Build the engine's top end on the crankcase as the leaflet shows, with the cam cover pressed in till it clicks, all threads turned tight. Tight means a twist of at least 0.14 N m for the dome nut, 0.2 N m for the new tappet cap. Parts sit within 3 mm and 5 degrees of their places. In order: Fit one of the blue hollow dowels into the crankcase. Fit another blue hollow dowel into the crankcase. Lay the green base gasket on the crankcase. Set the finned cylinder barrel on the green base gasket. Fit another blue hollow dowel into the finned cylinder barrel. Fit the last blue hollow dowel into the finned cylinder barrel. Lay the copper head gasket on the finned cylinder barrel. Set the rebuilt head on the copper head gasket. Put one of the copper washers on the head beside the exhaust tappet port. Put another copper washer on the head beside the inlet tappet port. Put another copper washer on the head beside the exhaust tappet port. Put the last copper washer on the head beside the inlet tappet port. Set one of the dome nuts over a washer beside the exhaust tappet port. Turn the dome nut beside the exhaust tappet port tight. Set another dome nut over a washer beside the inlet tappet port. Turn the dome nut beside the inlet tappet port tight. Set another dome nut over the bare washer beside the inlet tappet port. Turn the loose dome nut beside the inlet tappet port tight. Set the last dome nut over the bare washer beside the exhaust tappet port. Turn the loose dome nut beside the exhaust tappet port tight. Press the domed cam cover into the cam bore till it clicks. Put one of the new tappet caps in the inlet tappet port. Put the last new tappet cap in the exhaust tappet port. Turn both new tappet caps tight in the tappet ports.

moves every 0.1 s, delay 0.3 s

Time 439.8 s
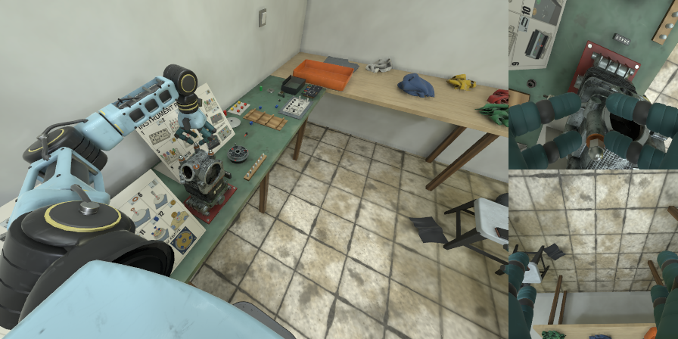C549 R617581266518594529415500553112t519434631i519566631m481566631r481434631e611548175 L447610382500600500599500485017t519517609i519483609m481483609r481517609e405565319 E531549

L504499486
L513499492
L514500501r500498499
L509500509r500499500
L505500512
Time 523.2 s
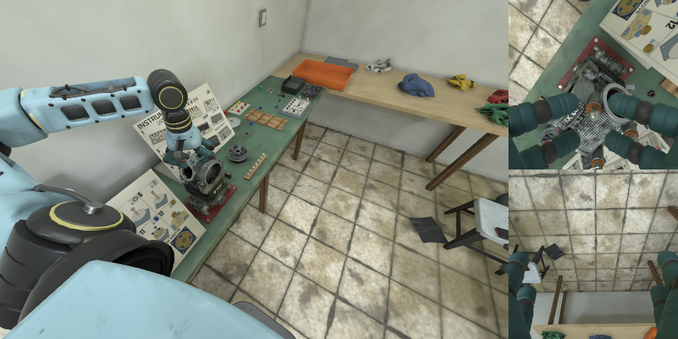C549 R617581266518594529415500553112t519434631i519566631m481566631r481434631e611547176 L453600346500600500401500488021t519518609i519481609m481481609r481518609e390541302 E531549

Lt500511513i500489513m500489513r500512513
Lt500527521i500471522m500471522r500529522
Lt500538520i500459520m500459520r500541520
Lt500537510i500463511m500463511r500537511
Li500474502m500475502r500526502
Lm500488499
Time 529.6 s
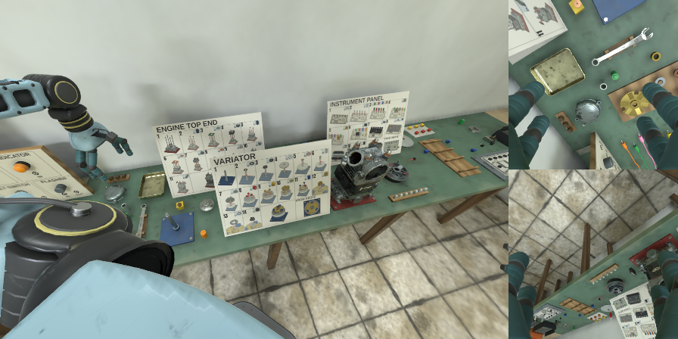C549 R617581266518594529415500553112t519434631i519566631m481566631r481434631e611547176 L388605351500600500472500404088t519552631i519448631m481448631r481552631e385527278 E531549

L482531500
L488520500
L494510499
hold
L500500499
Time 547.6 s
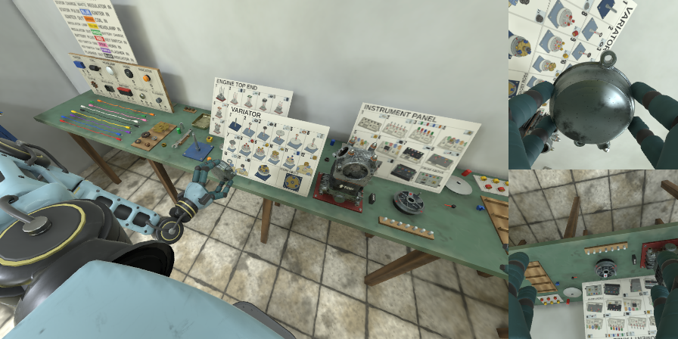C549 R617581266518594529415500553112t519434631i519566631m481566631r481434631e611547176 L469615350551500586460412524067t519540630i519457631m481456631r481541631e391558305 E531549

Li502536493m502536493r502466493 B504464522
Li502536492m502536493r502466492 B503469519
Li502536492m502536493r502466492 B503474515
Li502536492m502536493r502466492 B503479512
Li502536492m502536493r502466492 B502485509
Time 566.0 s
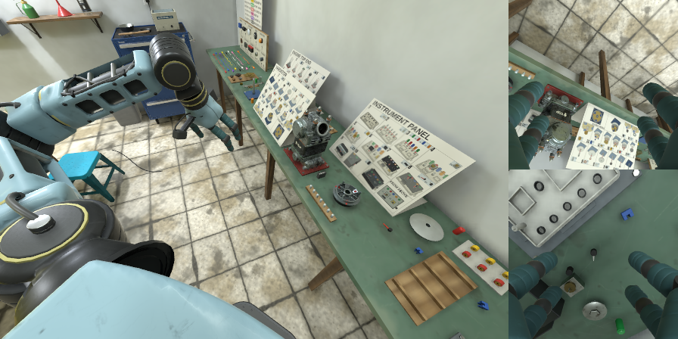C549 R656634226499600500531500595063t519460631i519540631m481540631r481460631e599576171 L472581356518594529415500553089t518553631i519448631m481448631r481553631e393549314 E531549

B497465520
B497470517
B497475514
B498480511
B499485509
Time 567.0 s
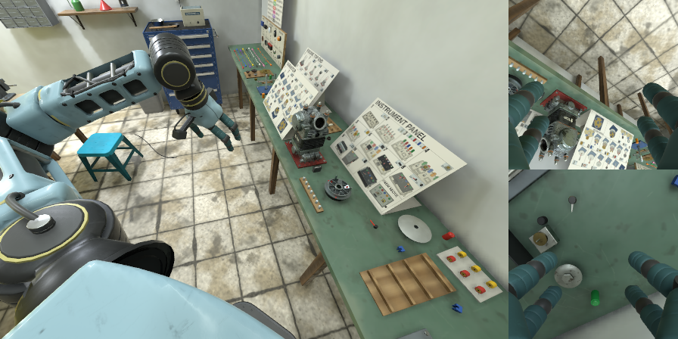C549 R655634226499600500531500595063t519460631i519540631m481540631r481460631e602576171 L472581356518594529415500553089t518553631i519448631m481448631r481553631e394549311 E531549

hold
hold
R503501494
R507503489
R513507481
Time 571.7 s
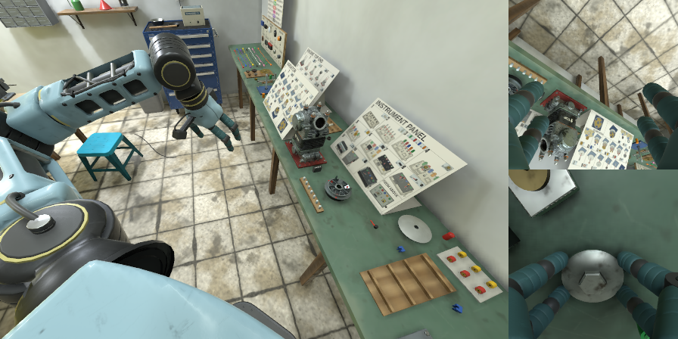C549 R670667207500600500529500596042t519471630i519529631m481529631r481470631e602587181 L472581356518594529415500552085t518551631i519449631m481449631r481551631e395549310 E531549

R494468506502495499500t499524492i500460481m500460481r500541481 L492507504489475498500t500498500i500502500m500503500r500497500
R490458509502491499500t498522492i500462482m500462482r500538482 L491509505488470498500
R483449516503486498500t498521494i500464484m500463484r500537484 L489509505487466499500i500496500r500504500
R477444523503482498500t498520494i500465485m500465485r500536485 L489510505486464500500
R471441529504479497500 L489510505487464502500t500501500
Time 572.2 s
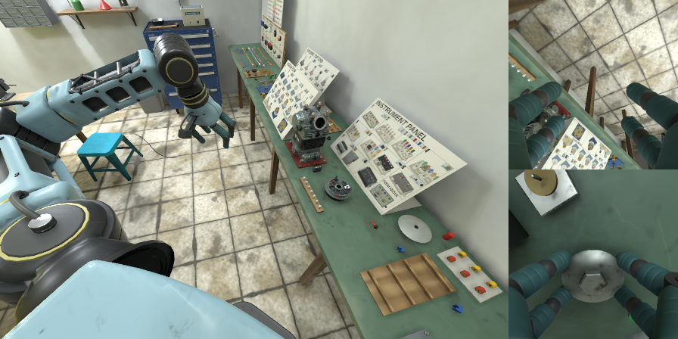C549 R669659208501600501526498597039t520473629i519528631m481528631r481472631e602584177 L470584357513597522405507529058t518538631i519463631m481463631r481537631e396550312 E531549

R467442533504477496500r500535485 L490510506488465503500
R464444537504475496500t499520494 L491509505490469503500
R461447540504474495500 L493508503492475503500
R459449542504474495500 L494505502495482502500
R459451543505473494500 L496503501497488502500
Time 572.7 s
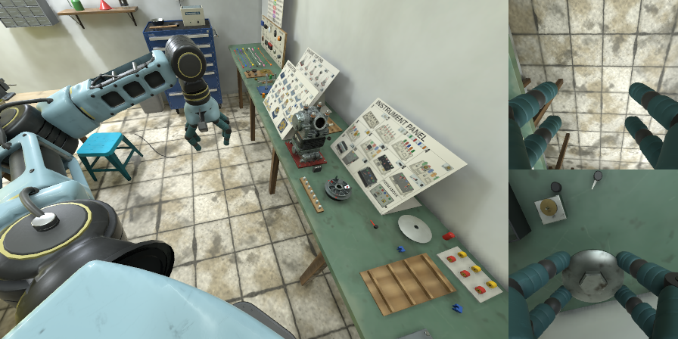C549 R659634220506600507496493600039t520473630i519528631m481528631r481471631e599576166 L466588359504600506404505474064t518540631i519460631m481460631r481540631e400552316 E531549

R459451543504473494500 L497501500499493501500
R459450543504473493500
R459450543504474493500 L499500499
R459450542504474492500
R460451541503475492500i501466485m501466485r501535485
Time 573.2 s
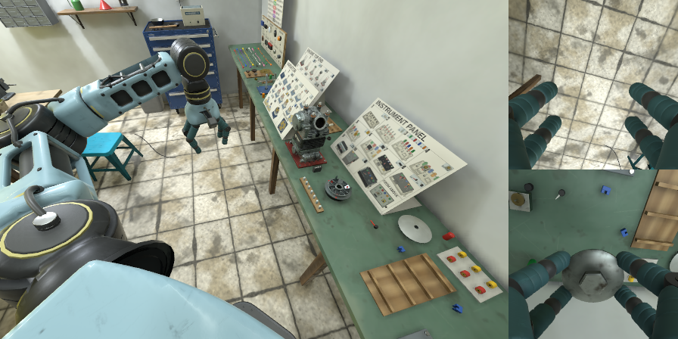C549 R641612239512598516456491589039t520473630i519528631m481528631r481471631e599575164 L464590360500600500412500452064t518540631i519460631m481460631r481540631e402553318 E531549

R462452539503476492500
R467458534502479493500
R473465527502482494500
R480474520502487495500
R487482513502491497500i501465485m501465485r501535485
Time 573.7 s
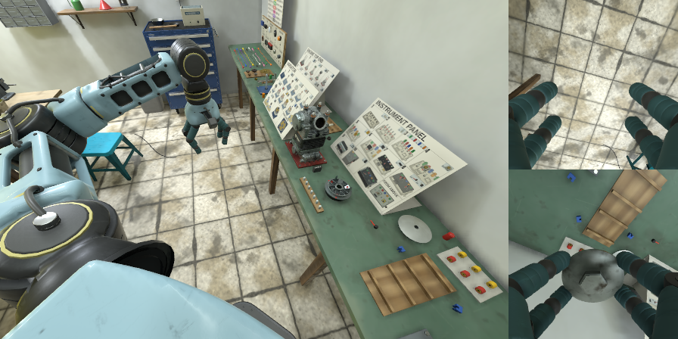C549 R624590258517595525425496566039t520473630i519528631m481528631r481471631e607562171 L464590360500600500412500452064t518540631i519460631m481460631r481540631e402553318 E531549

R493489507i501465485m501465485r501535485
R497495502i501465485m501465485r501535485
Ri501465485m501465485r501535485
Ri501466485m501465485r501535485
Ri501466485m501465485r501535485
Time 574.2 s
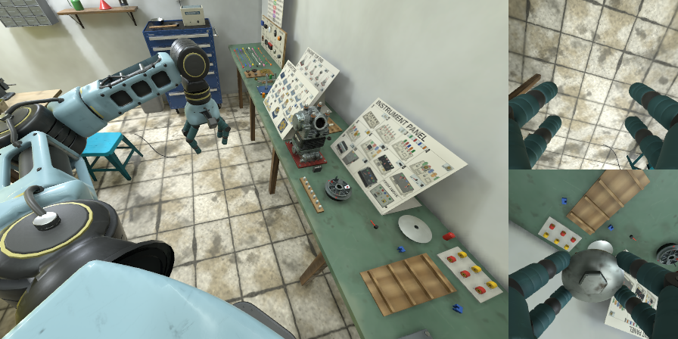C549 R617581266518594529416500554039t520473630i519528631m481528631r481471631e611548176 L464590360500600500412500452064t518540631i519460631m481460631r481540631e402553318 E531549

Ri502466485m502465485r502535485
Ri502466485m502465485r502535485
R500499499i502466485m502465485r502535485
R501499499i502465485m502465485r502535485
Ri502465485m502465485r502535485
Ri502465485m502465485r502535485
Rt498519494i502466485m502465485r502535485
Ri502466485m502465485r502535485
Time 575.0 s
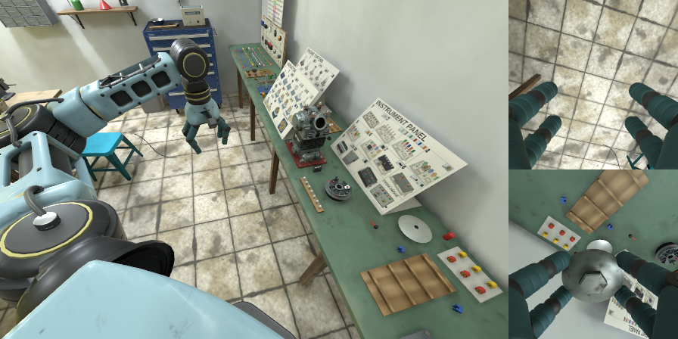C549 R618581266518594529416499553039t520473630i519528631m481528631r481471631e611548176 L464590360500600500412500452064t518540631i519460631m481460631r481540631e402553318 E531549

Ri502465485m502465485r502535485
Rt499520494i502465484m502465484r502536484 B500501499
Rt499521494i502464484m502464484r502537484 B502504498
Ri502464484m502463484r502537484 B504509495
Ri502464484m502464484r502537484 L499500500 B507514493
Ri502464484m502464484r502537484 B509519490
Ri502464484m502464484r502536484 L498501501 B511523487
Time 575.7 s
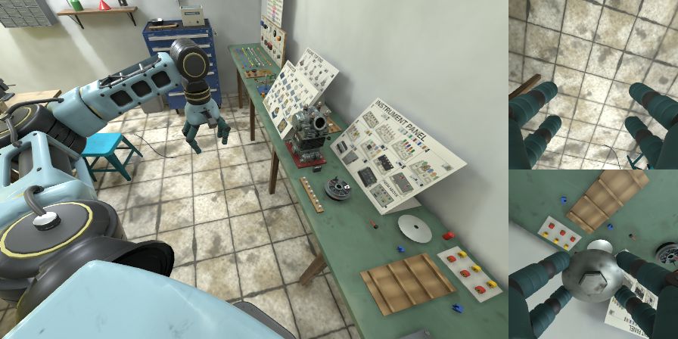C549 R618581266518594529416499554039t519472630i519528631m481528631r481471631e610548176 L464590360500600500412500452064t518540631i519460631m481460631r481540631e402553319 E531549

Rt498520494i502465484m502465484r502536484 B513528484
Ri502465484m502465484r502536484 B516532483
Ri502465484m502465484r502536484 B518536481
Ri502464484m502464484r502536484 B519540478
Rt499521494i502464484m502464484r502537484 B521544475
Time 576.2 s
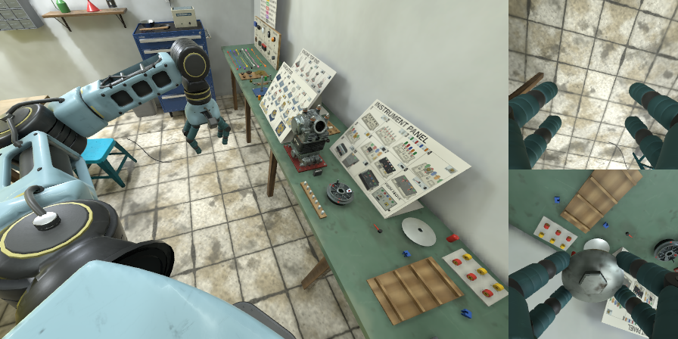C549 R618581266518594529416499554039t519472630i519528631m481528631r481471631e611547176 L464590360500600500412500452064t518540631i519460631m481460631r481540631e402553319 E531549

Ri502464483m502463483r502537483 B524547474
Ri502464483m502463483r502537483 B525550472
Ri502464484m502464484r502537484 B526553470
Ri502464484m502464484r502537484 B528556469
Ri502464484m502464484r502537484 B530559468
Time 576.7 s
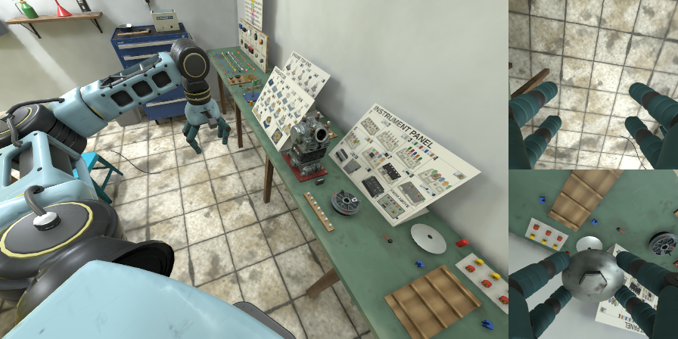C549 R618581266518594529416499554039t519472630i519528630m481528631r481471631e609547177 L464590360500600500412500452064t518540631i519460631m481460631r481540631e402553322 E531549

Ri502465484m502464484r502536484 B531561466
Ri503465484m503464484r503536484 B532563465
Rt499520494i503465484m503464484r503536484 B532564464
Ri503465484m503464484r503536484 B533565464
Ri503465484m503464484r503536484 B534566463
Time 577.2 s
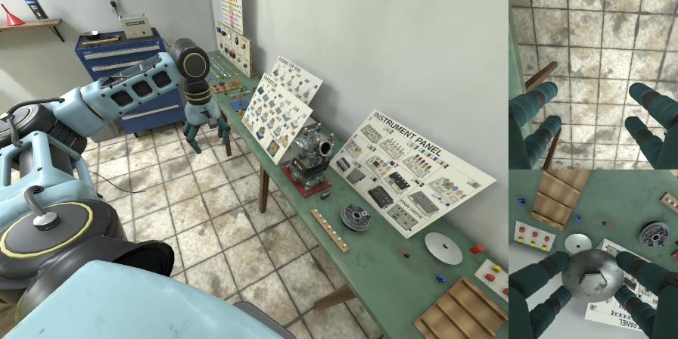C549 R618581266518594529416499554039t519472630i519528630m481528631r481471631e611547176 L464590360500600500412500452064t518540631i519460631m481460631r481540631e402553319 E531549

Ri503464484m503464484r503537484 B534567463
Ri503464484m503464484r503537484 B534567463
Ri503464484m503464484r503537484 B534567463
Ri503464484m503464484r503537484 B534567463
Ri503465484m503464484r503536484 B533566463
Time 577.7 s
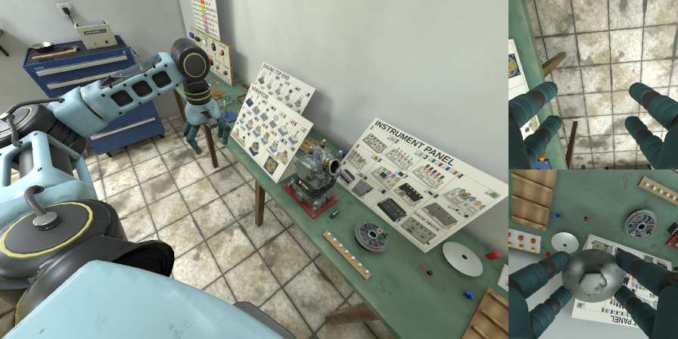C549 R618581266518594529416499554039t519472630i519528630m481528631r481471631e611547176 L464590360500600500412500452064t518540631i519460631m481460631r481540631e402553319 E531549

Ri503465484m503464484r503536484 B533565464
Ri503465484m503464484r503536484 B532563465
Ri503465484m503464484r503537484 B531561466
Ri503464484m503464484r503537484 B530560466
Ri503464484m503464484r503537484 B529558468
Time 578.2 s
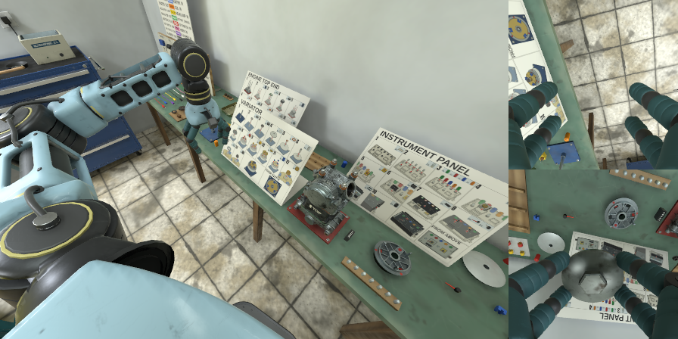C549 R618581266518594529416500554039t519472630i519528630m481528631r481471631e611547176 L464590360500600500412500452064t518540631i519460631m481460631r481540631e402553318 E531549

Ri503464484m503464484r503537484 B527555470
Rt498520494i503465484m503464484r503537484 B526551472
Ri503465484m503464484r503536484 B524548473
Ri503465484m503464484r503536484 B522545475
Ri503464484m503464484r503537484 B520542477
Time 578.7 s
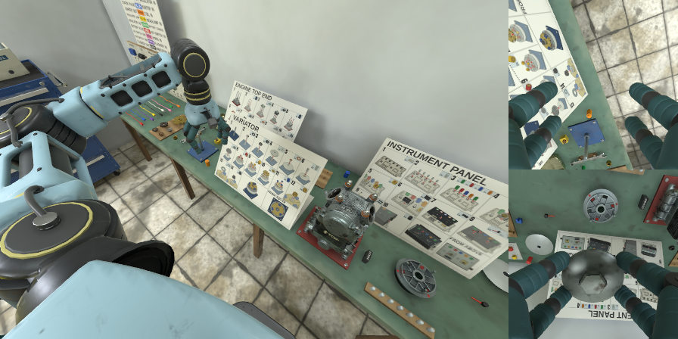C549 R618581266518594529416500554039t519472630i519528630m481528631r481471631e611548175 L464590360500600500412500452064t518540631i519460631m481460631r481540631e402553318 E531549

Rt499521494i503464483m503464483r503537483 B519538479
Ri503464483m503463483r503537483 B517534481
Ri503464483m503463483r503537483 B514529484
Ri503464483m503464483r503537483 B512525486
Ri503464484m503464483r503537483 B510520488
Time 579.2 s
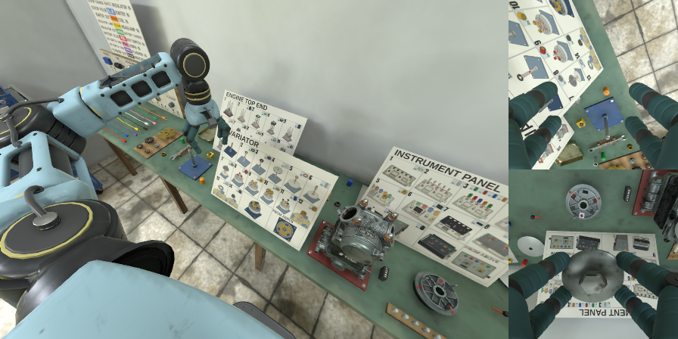C549 R618581266518594529416500554039t519472630i519528630m481528631r481471631e611548175 L464590360500600500412500452064t518540631i519460631m481460631r481540631e402553318 E531549

Ri503464484m503464483r503537483 B507516491
Ri503464484m503464484r503537484 B505511494
Ri503464484m503464484r503537484 B503506497
Ri503464484m503464484r503537484
Ri503464484m503464484r503537484
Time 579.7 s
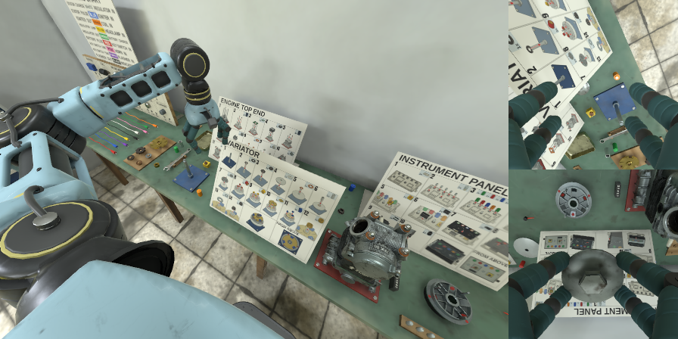C549 R618581266518594529416500554039t519472630i519528630m481528631r481471631e611548175 L464590360500600500412500452064t518540631i519460631m481460631r481540631e402553318 E531549

Ri503464484m503464484r503537484
Rt498520494i503464484m503464484r503537484
Ri503465484m503464484r503537484
Ri504464484m504464484r503537484
Rt499521494i504464483m504464483r503537483
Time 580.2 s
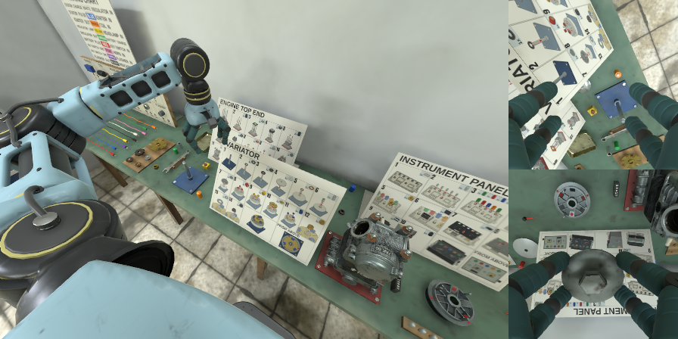C549 R618581266518594529416499554039t519472630i519528630m481528631r481471631e611548176 L464590360500600500412500452064t518540631i519460631m481460631r481540631e402553318 E531549

Ri504464483m503463483r503538483
Ri504463483m504463483r503538483
Ri504464483m504463483r504538483
Ri504464483m504464483r504538483
Ri504464483m504464483r504537483
Ri504464483m504464483r504537483 L498499499500499500500
Ri504464483m504464483r504537483 L496499498500496500500
Ri504464483m504464483r504537483 L491498498500492500500
Ri504464483m504464483r504537483 L485497497500487500500
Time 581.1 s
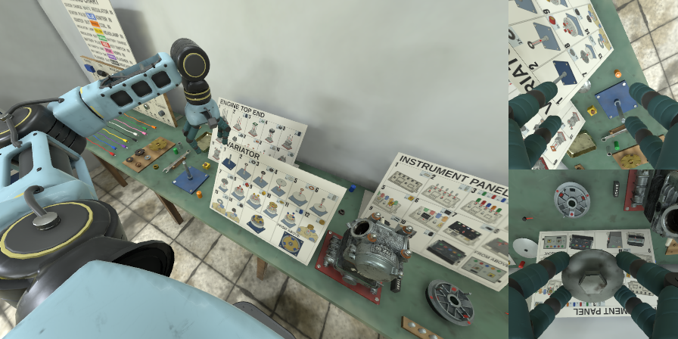C549 R618581266518594529416499554039t519472630i519528630m481528630r481471631e611548176 L464590360500600500412500452064t518540631i519460631m481460631r481540631e402553318 E531549

Ri504464483m504464483r504537483 L479496497500481500500
Ri504464483m504464483r504538483 L472495496500474500500
Ri504464483m504464483r504538483 L467494496500469500500
Ri504464484m504464483r504538483 L463494495500465500500
Ri504464484m504464483r504538483 L461493495500463500500
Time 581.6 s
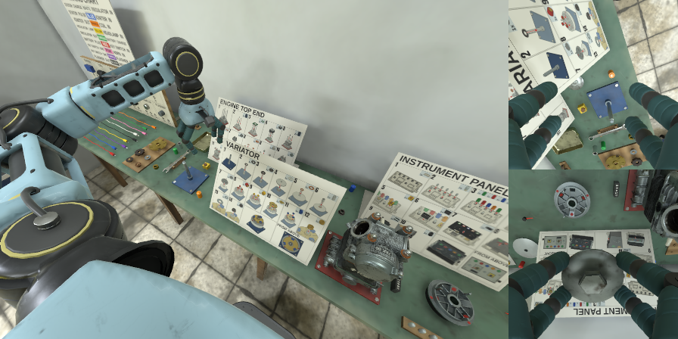C549 R618581266518594529416499554039t519472630i519528630m481528630r481471631e611548175 L458589359500600500423500437064t518540631i519460631m481460631r481540631e397551314 E531549

Ri504464484m504464483r504538483 L460493495500462500500
Ri504464483m504464483r504537483 L461493495500462500500
Ri504464483m504464483r504537483 L462494495500464500500
Ri504464484m504464484r504537483 L466494495500467500500
Ri504464483m504464483r504538482 L471495495499472501500
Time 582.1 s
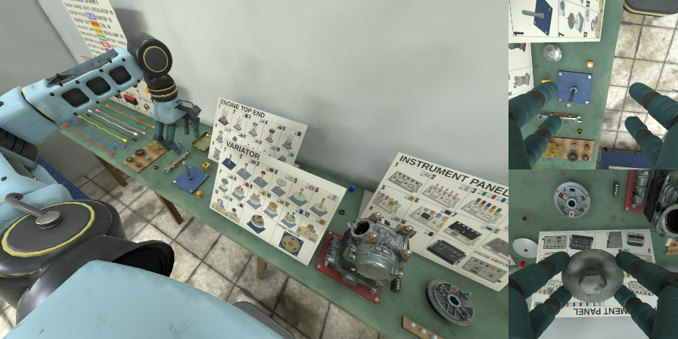C549 R618581266518594529416499554039t519472630i519528630m481528630r481471631e611547176 L442587358500600500468501405064t518540631i519460631m481460631r481540631e389547302 E531549

Ri504464483m504464483r504538482 L477495496499478501500
Ri504464483m504464483r504538482 L483497497500484500500
Ri504464483m504464483r504538482 L489498498500490500500e498500495
Ri504464483m504464483r504538482 L494499498500495500500e499503498
Ri504464483m504464483r504538482 L498499499
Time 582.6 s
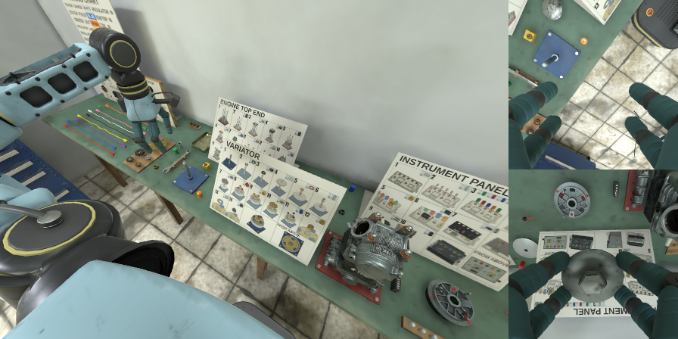C549 R618581266518594529416499554039t519472630i519528630m481528630r481471631e611547176 L429585357500600500510500400064t518540631i519460631m481460631r481540631e386544295 E531549

Ri504464483m504464483r504538482
Ri504464483m504464483r504538482
Ri504464483m504464483r504538482
Ri504464483m504464483r504538482 B500500499
Ri504464483m504464483r504538482 B499502493
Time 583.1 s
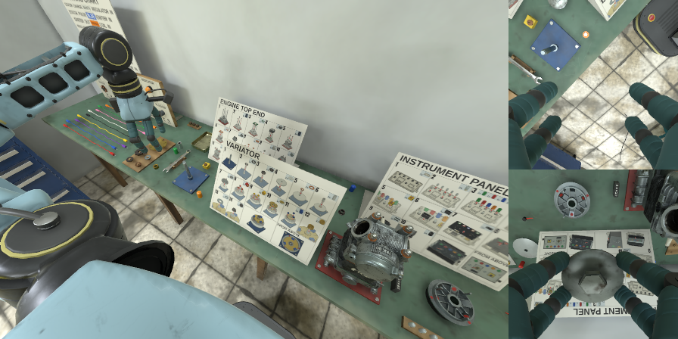C549 R618581266518594529416499554039t519472630i519528630m481528630r481471631e611547176 L426584356500600500519500402064t518540631i519460631m481460631r481540631e385544293 E531549

Ri504464483m504464483r504538482 B497505484
Ri504464483m504464483r504538482 B494508475
Ri504464483m504464483r504538482 B492511466
Ri504464483m504464483r504538482 B491513457
Ri504464483m504464483r504538482 B490515449
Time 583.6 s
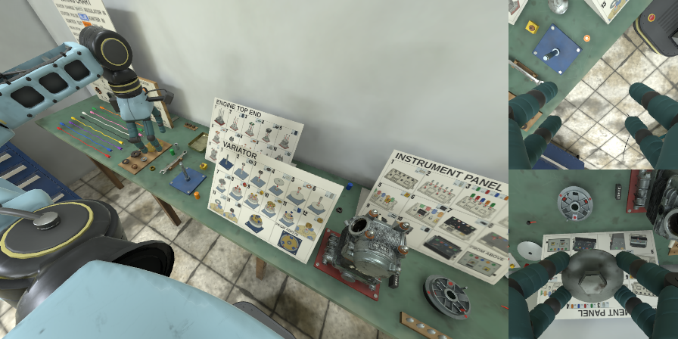C549 R618581266518594529416499554039t519472630i519528630m481528630r481471631e611547177 L426584356500600500519500402064t518540631i519460631m481460631r481540631e385544292 E531549

Ri504464483m504464483r504538482 B489518442
Ri504464483m504464483r504538482 B487520435
Ri504464483m504464483r504538482 B486522430
Ri504464483m504464483r504538482 B485523426
Ri504464483m504464483r504538482 B485525422
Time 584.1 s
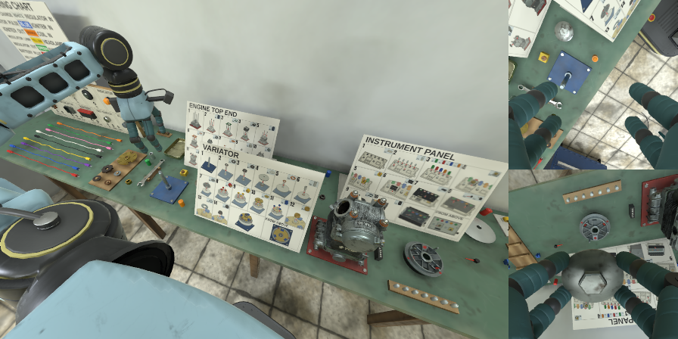C549 R618581266518594529416499554039t519472630i519528630m481528630r481471631e613547179 L426584356500600500519500402064t518540631i519460631m481460631r481540631e385544291 E531549

Ri505464483m504464483r504538482 B485525419
Ri505464483m505464483r504538482 B484526418
Ri505464483m505464483r505538482 B484526418
Ri505464483m505464483r505538482 B485525419
Ri505464483m505464483r505538482 B485524421
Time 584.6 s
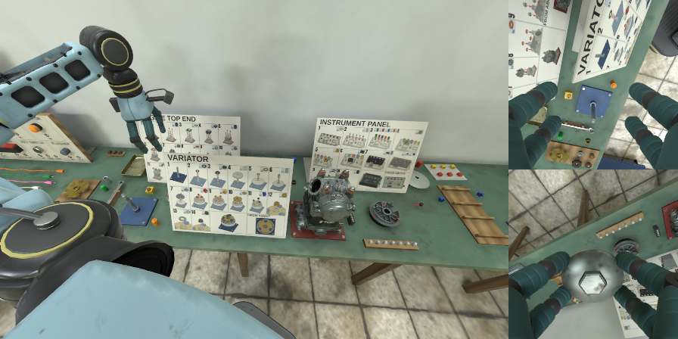C549 R618580266518594529416499553039t519472630i519528630m481528630r481471631e614547180 L427584356500600500519500402064t518540631i519460631m481460631r481540631e385544291 E531549

Ri505464483m505464483r505538482 B485524425
Ri505464483m505464483r505538482 B486522429
Ri505464483m505464483r505538482 B487520434
Ri505464483m505464483r505538482 B488519440
Ri505464483m505464483r505538482 B489517447
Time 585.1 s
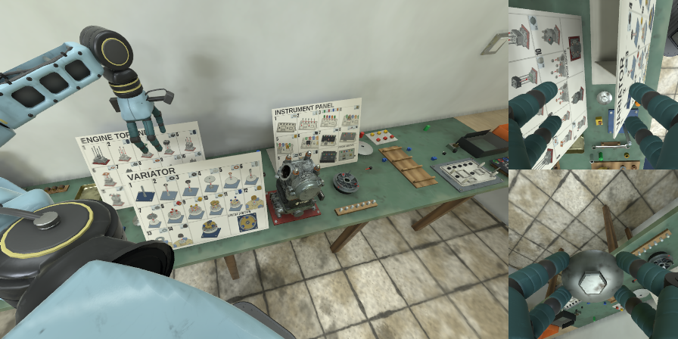C549 R618581266518594529416499553039t519472630i519528630m481528630r481471631e613547179 L427584356500600500519500402064t518540631i519460631m481460631r481540631e385544291 E531549

Ri505464483m505464483r505538482 B491514455
Ri505464483m505464483r505538482 B493511464
Ri505464483m505464483r505538482 B495508473
Ri505464483m505464483r505538482 B496505482
Ri505464483m505464483r505538482 B498503491
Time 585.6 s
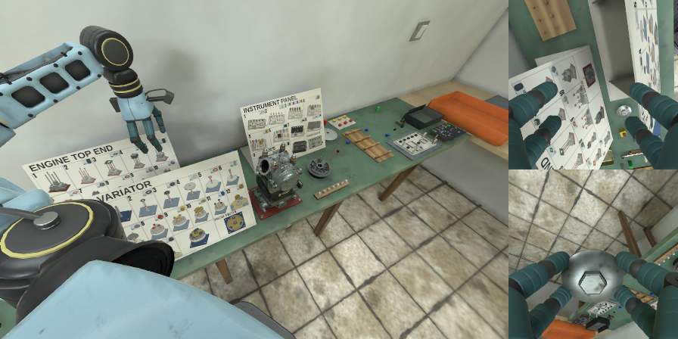C549 R618580266518594529416499554039t519472630i519528630m481528630r481471631e613547178 L427584356500600500519500402064t518540631i519460631m481460631r481540631e386544292 E531549

Ri505464483m505464483r505538482
Ri505464483m505464483r505538482
Ri505464483m505464483r505538482
Ri505464483m505464483r505538482
Ri505464483m505464483r505538482
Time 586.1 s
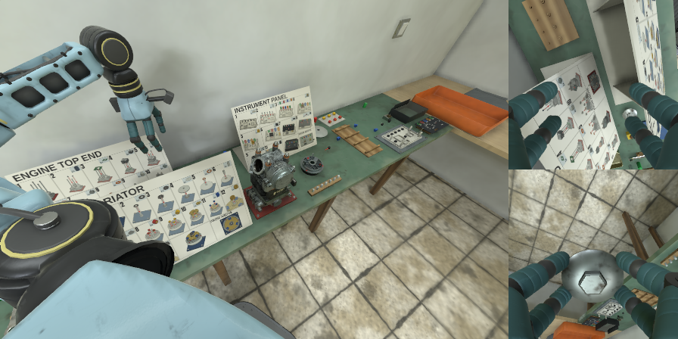C549 R618581266518594529416499554039t519472630i519528630m481528630r481471631e611547176 L427584356500600500519500402064t518540631i519460631m481460631r481540631e386544294 E531549

Ri505464483m505464483r505538482
Ri505464483m505464483r505538482
Ri505464483m505464483r505538482
Ri505464483m505464483r505538482
Ri505464483m505464483r505538482
Ri505464483m505464483r505538482
Ri505464483m505464483r505538482
Ri505464483m505464483r505538482 L494504498
